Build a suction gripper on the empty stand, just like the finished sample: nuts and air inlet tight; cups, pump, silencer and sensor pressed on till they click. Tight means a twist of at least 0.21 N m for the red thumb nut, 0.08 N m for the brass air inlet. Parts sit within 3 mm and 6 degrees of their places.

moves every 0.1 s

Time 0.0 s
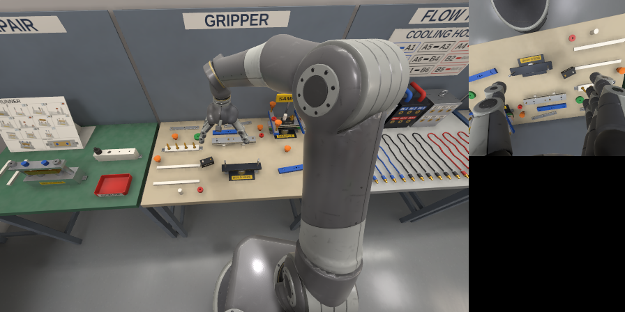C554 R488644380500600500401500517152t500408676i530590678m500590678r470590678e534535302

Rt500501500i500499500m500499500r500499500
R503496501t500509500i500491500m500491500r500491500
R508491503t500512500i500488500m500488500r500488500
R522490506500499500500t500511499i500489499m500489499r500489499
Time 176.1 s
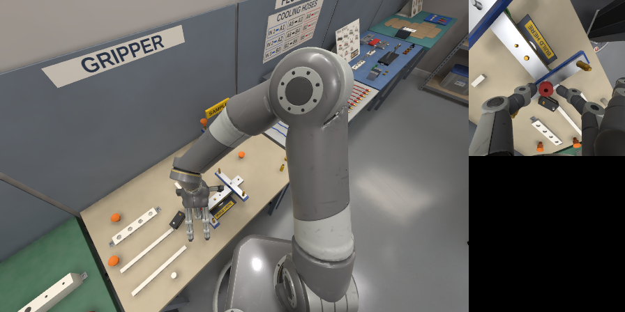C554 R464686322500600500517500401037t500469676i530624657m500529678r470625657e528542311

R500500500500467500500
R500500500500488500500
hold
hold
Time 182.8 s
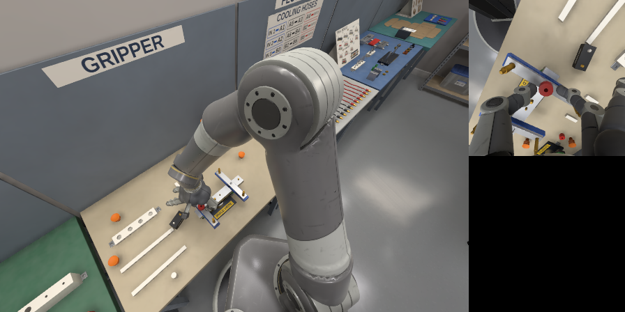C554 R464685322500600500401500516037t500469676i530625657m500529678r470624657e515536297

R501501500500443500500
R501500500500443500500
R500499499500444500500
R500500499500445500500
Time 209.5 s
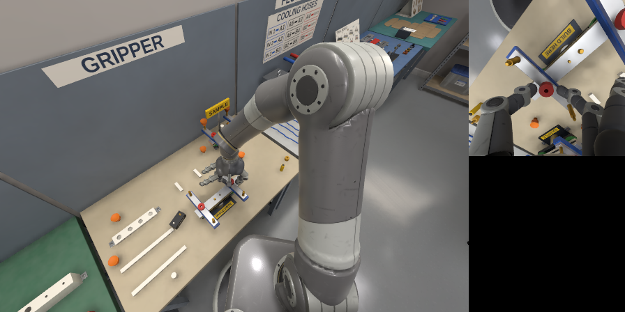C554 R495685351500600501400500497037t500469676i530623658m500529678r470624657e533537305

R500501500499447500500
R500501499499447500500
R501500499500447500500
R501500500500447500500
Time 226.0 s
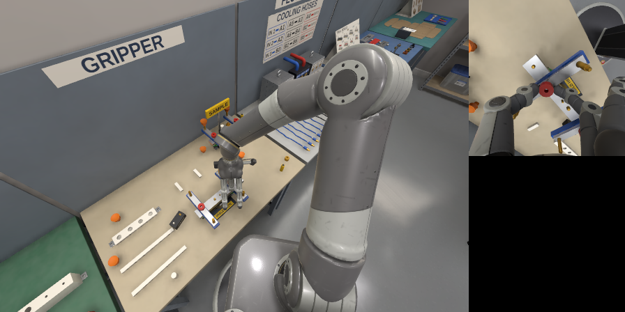C554 R495686351500600500506500400027t500473676i530621660m500523677r470624658e547542313

R500500499500505500500t500508498i500501499m500490498r500499501
R500500499500524500500t500513496i500498502m500481494r500498502
R500500500500544500500t500516495i500494505m500479492r500495504
R500499500500553500500i500492506r500492506
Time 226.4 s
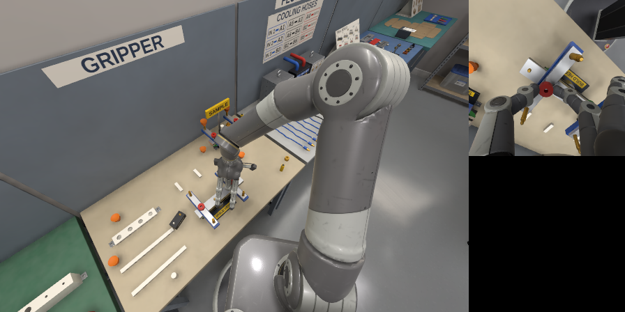C554 R495686351500600500480500402022t500475676i530619662m500520677r470620661e544541312

R500499500500554500500t500516495i500492506m500480492r500491506
R500500500500554500500i500494504r500492506
R500499500500555500500i500494504m500479492r500492505
R500499500500555500500i500495503r500492505
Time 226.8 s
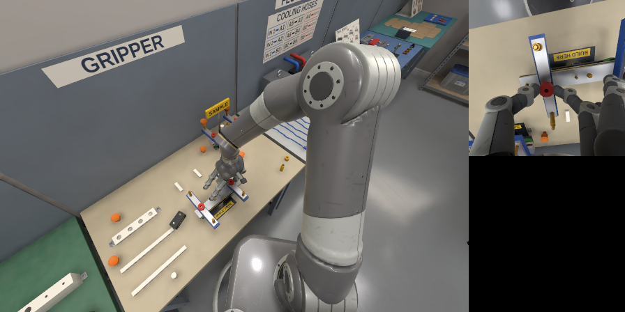C554 R495686351500600500409500458022t500475676i530609669m500521677r470609670e537539308

R500500500500554500500i500494503r500497502
R500499500500553500500i500495503r500496502
R500499500500554500500i500495503r500497501
R500500500500554500500i500494503r500498501
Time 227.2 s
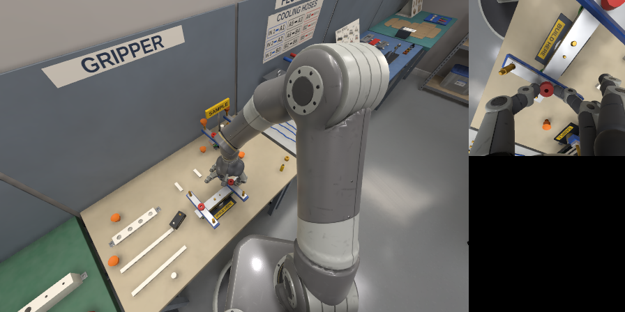C554 R495686352500600500408500539022t500476676i530603673m500521677r470602673e531537305

R500500500500554500500i500497502r500497501
R500499500500554500500i500498501r500496502
R500500500500554500500i500498501
R500500500500554500500i500499500r500496502
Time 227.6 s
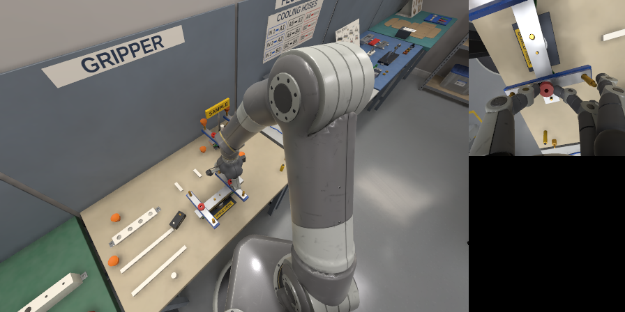C554 R495686352500600500458500591022t500476676i530600675m500521677r470599675e524537302

R501499500500554500500
R501500500500554500500i500499500
R500500500500554500500
R501500500500554499500i500497501r500499500
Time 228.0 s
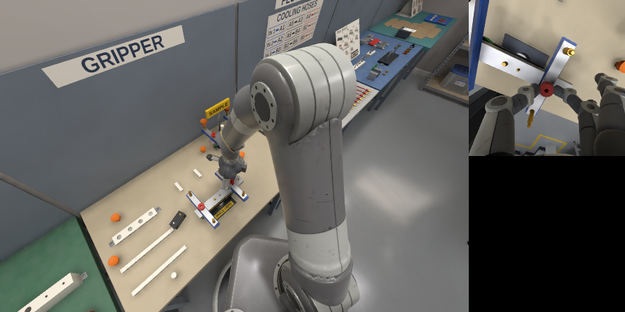C554 R495686352500600500548500588022t500476676i530597675m500521677r470596676e518536299

R501500500500554499500
R501500499500554500500
R501500499500554500500
R501500499500554500500
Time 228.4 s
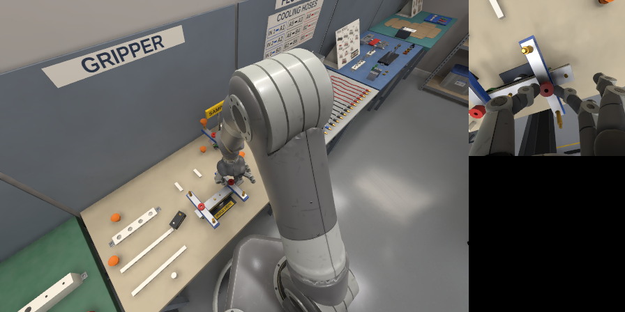C554 R495686352500600500597500523022t500476676i530595676m500521677r470595676e511537296

R500500499500554500500
R500500499500554500500
R500500499500554499500
R500500499500554499500
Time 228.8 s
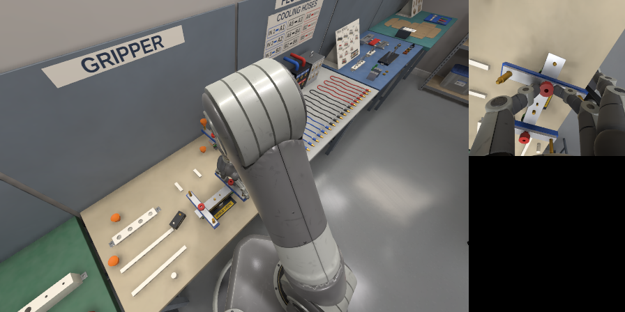C554 R495686351500600500582500443022t500476676i530595676m500521677r470595676e503539292

R500500499501550500500
R500500499501531500500
R500499499500510500500
hold
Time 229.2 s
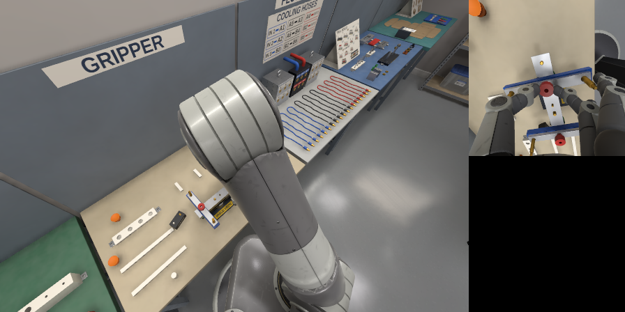C554 R495686351500600500546500411022t500476676i530595676m500521677r470595676e498540289

hold
Rt500508497m500489496
R500500499500498500500t500501500m500499500
R501500499500494500500t500498500m500501500
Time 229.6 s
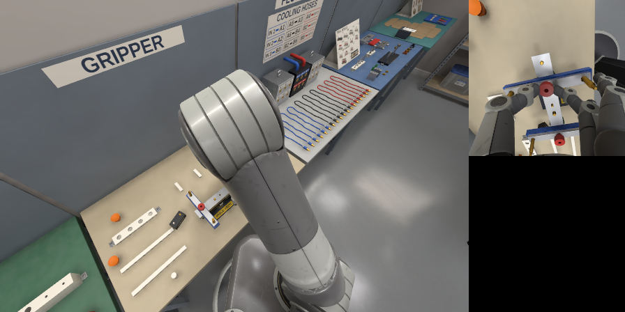C554 R495686351500600500547500412023t500475676i530595676m500521677r470595676e498540289

R501500499500486500500t500497500m500503500
R500500500500470500500t500497500m500504500
R500500501500454500500t500496499i500508496m500506500r500508496
R501499501500447500500t500496499i500517491r500517491
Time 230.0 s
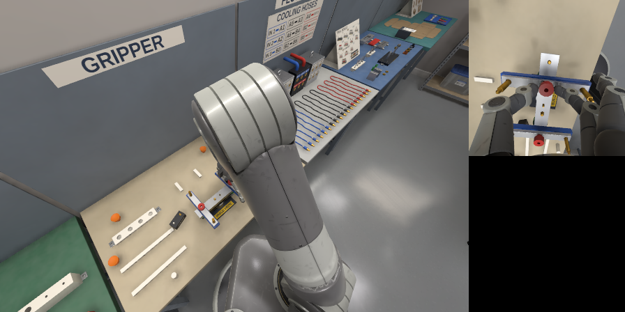C554 R495686351500600500580500441031t500471676i530597675m500525678r470597675e503539292

R501499500500447500500t500498500i500517490r500517490
R500499501500447500500i500516489r500516489
R500500501500447500500i500514490m500501500r500514489
R500500501500447500500i500511492r500511492
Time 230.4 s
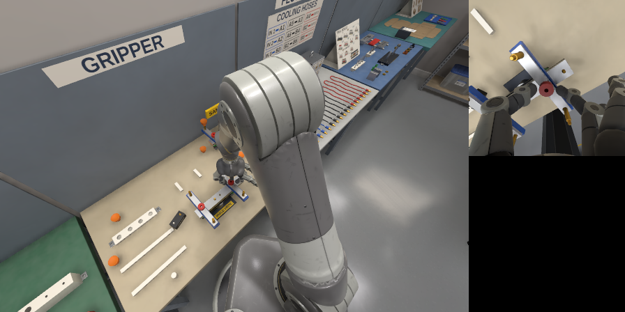C554 R495686352500600500600500508036t500469676i530615664m500528678r470615664e510537295

R500500500499446500500r500507495
R500499500499447500500i500502498
R500500501500447500500i500501499
R500500500500447501500i500503497
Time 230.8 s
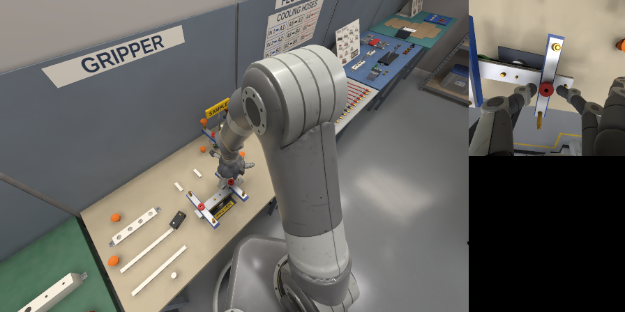C554 R495686352501600500553499585037t500469676i530622659m500529678r470624658e517536299

R500500499499447500500r500501499
R500499500500447500500
R499500500500447500500r500502498
R500500500499447500500
